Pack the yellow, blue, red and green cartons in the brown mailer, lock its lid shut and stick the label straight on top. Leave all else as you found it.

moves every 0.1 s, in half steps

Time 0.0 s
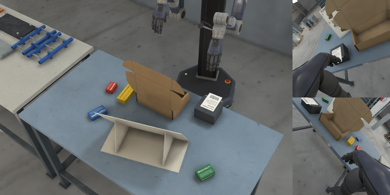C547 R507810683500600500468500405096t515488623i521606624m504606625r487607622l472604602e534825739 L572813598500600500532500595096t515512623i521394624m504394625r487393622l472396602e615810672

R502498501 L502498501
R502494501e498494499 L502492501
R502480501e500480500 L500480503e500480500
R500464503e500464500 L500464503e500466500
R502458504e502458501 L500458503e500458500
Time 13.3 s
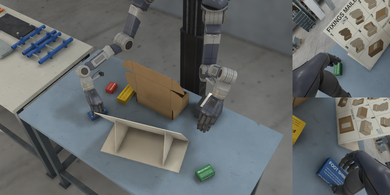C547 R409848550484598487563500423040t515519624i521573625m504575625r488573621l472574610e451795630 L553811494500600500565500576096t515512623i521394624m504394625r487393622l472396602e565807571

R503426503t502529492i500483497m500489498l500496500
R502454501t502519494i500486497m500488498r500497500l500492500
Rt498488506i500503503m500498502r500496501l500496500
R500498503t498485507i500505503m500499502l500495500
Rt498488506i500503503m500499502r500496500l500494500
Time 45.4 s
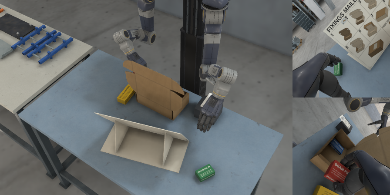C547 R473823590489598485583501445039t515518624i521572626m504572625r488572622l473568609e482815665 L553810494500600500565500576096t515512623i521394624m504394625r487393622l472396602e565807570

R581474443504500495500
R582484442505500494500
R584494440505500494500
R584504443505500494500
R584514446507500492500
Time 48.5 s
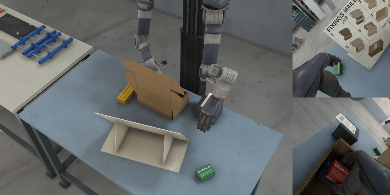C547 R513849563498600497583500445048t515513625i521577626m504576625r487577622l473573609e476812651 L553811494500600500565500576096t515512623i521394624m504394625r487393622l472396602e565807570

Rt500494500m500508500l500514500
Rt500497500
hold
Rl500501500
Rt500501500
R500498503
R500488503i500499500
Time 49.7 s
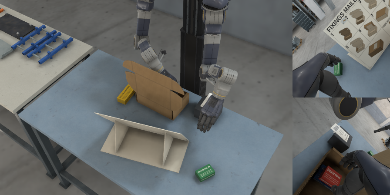C547 R512830567498600495584499446059t515510625i521583626m504583625r487585622l473586609e474812648 L553811494500600500565500576096t515512623i521394624m504394625r487393622l472396602e565807570

R462436562490496496500
R441450562488492495500
R419470551487490494500
R407486541488488492500
R408500545491488489500
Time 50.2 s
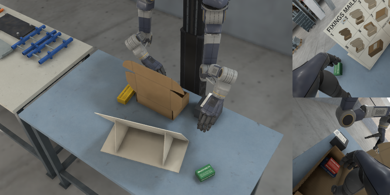C547 R493821580505598483587487453059t515510625i521583626m504583625r487585622l473586609e478814660 L553810494500600500565500576096t515512623i521394624m504394625r487393622l472396602e565807570

R415512559491488487500
R427524572493490486500
R436530580496494486500
R431536567497498485500
R421542548497500485500
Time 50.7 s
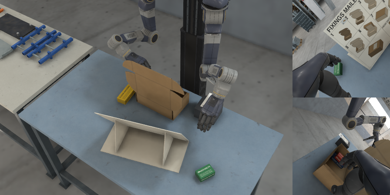C547 R474828598520596478587473459059t515510625i521583626m504583625r487585622l473586609e486815668 L554810494499600500565500576096t515512623i521394624m504394625r487393622l472396602e565807570

R412542519499500486500
R406538493502502489500
R406532474502504491500
R408528466501504493500
R411526460501504496500
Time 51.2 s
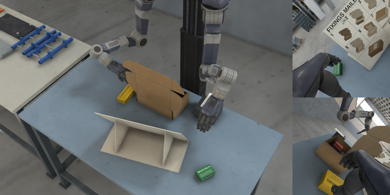C547 R449837593529593478583464457059t515510625i521583626m504583625r487585622l473586609e471813659 L553810494500600500565500576096t515512623i521394624m504394625r487393622l472396602e565807570

R419524462500504497500
R452514477500504497500e452482482
hold
hold
R503498503
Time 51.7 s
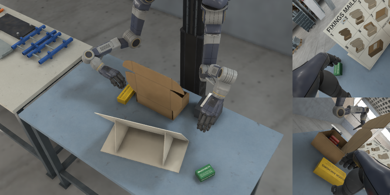C547 R440840589530593478581462455059t515510625i521583626m504583625r487585622l473586609e460809655 L553810494500600500565500576096t515512623i521394624m504394625r487393622l472396602e565807570

Rt500496500i500505500m500505500r500504500l500504499
Rt500491500i500509500m500509500r500509500l500508498
hold
Rm500505500
hold
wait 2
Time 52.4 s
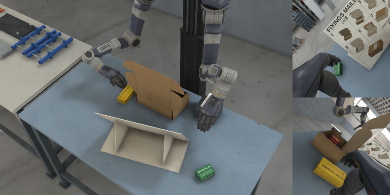C547 R440840589530593478581463455077t515501625i521592626m504593625r487594622l473594607e460809655 L553810494500600500565500576096t515512623i521394624m504394625r487393622l472396602e565807570

hold
R502500501
hold
R502500501
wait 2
R522514487506500511500
R542528476516500522500
R546538474519500527500
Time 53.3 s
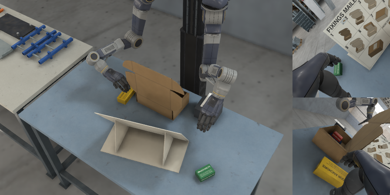C547 R445845585520597485585475453077t515501625i521592626m504593625r487594622l473594607e463810655 L553810494500600500565500576096t515512623i521394624m504394625r487393622l472396602e565807570

R537542476520500528500
R527546484520500528500
R518542489517500526500
R508524497510500516500
R502508501
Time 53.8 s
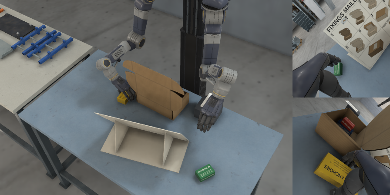C547 R450855582500600500587500451077t515501625i521592626m504593625r487594622l473594607e467811654 L553811494500600500565500576096t515512623i521394624m504394625r487393622l472396602e565807570

hold
hold
Rt500504500i500498500m500496500r500497500l500496501
Ri500497500m500495500r500496500l500496502
Rt500504500m500495500r500496500
Rt500504500i500497500m500495500r500496500l500493501
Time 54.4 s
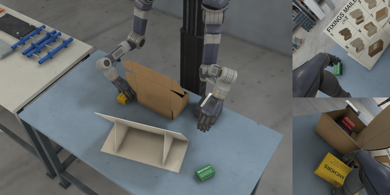C547 R450855582500600500587500451069t515504625i521590626m504588625r487590622l473590609e467811654 L553810494500600500565500576096t515512623i521394624m504394625r487393622l472396602e565807570

Rt500504500i500497500m500495500r500495500
Rt500504500m500495500
Rt500504500i500497500m500495500r500495500l499496500
R502498501t500504500i500497500m500495500r500495500l499496500
Rt500504500i500497500m500495500r500495500l500496500
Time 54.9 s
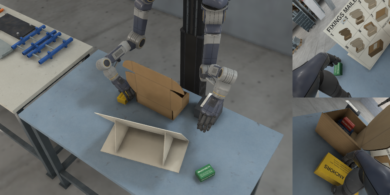C547 R450855582500600500587500451057t515510625i521585626m504580626r487582622l472581609e467811654 L553810494500600500565500576096t515512623i521394624m504394625r487393622l472396602e565807570

Rt500504500i500497500m500495500r500495500l500496500
Rt500504500i500496500m500499500r500495500l500496500
Rt500499500r500495500l500496500
Ri500496500r500499500l500501500
Ri500495500
Ri500495500
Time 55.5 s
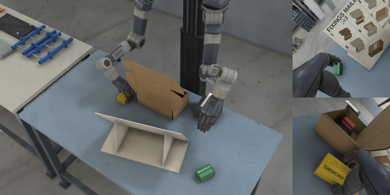C547 R450855582500600500587500451054t516510625i521579626m504579626r487578622l472578609e467811654 L553810494500600500565500576096t515512623i521394624m504394625r487393622l472396602e565807570

Ri500494500
Rt500512499i500494499m500496499r500498499
R499498504t501525496i500487497m500493498r500496499
R495494506t502535492i499482496m500490498r500495499l500499500
R493488508
R488474511500502500500t502534492i499480496m501489498
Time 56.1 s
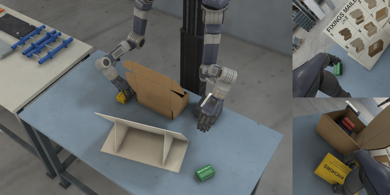C547 R449853583500600500587500451049t516513624i521577625m504578625r487577621l473578609e467811654 L553811494500600500565500576096t515512623i521394624m504394625r487393622l472396602e565807570

R481464516l500499500
R473450522
R468442525
R465438528
R466442527
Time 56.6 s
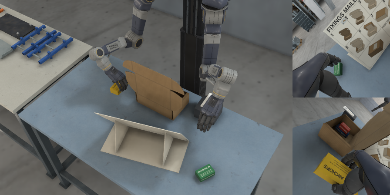C547 R441840589500600500587500451049t516513624i521577626m504577626r487577621l473578609e463810654 L553810494500600500565500576096t515512623i521394624m504394625r487393622l472396602e565807570

R479462519
R493484508
hold
hold
R522520532499510502500
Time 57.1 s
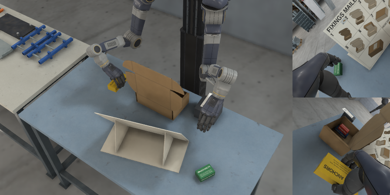C547 R439837591500600500586500450049t516513624i521577625m504577626r487577621l473578609e461809654 L553811494500600500565500576096t515512623i521394624m504394625r487393622l472396602e565807570

R541538562496522505500
R564518563495524506500
R580482545498516506500
R586458516499508504500
R584444491
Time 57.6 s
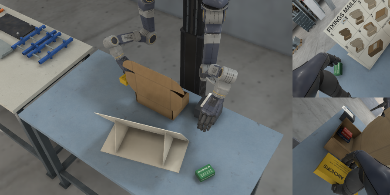C547 R458836601495600497578502437049t516513625i521577626m504577626r487577621l473578609e484815667 L554810494500600500565500576096t515512623i521394624m504394625r487393622l472396602e566807570

R580440474500498500500t500534491r501495499l500499500
R580442469
R578444465498496499500
R578446462498494499500
R580450456500494497500
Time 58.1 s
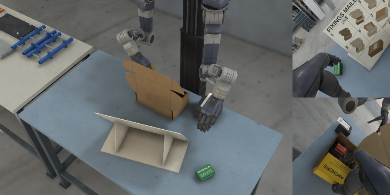C547 R480822591495600497580502440049t516513624i521577626m504577626r488577621l473577609e481815664 L553810494500600500565500576096t515512623i521394624m504394625r487393622l472396602e565807570

R577460450500496497500
R571484442500494497500
R559510440500494497500
R532548454500496497500
R506580471500496497500
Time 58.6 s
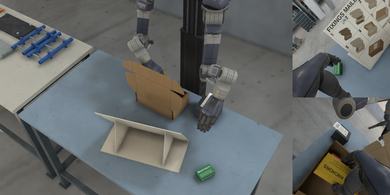C547 R495826576497600498583501444049t516513624i521577626m504577626r488577621l473577609e474813654 L553811494500600500565500576096t515512623i521394624m504394625r487393622l472396602e565807570

R496594489
R494592500
R496584505
R497570503
R497552503
